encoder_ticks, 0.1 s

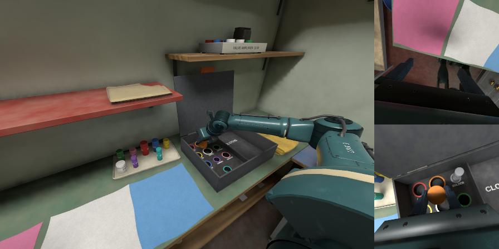R joints 74 76 -84 102 61 -55 -136, 532 -427 81, 56 -8 -82, -14 -99 0, 41. L joints 110 70 -91 129 -73 100 -120, 330 269 210, 0 0 -100, 0 -100 0, 110. Torso joints 366. Base. Head -33 30. Camera 105 -49 497, 73 -47 -50, -55 -84 0
2893,2914,1094,3214,2740,1427,496,41,3301,2849,1014,3514,1215,3183,682,110,366,0,0,2048,1672,2389

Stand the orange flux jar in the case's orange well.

2893,2899,1096,3192,2744,1429,487,36,3301,2849,1014,3514,1215,3183,682,110,366,0,0,2048,1672,2391
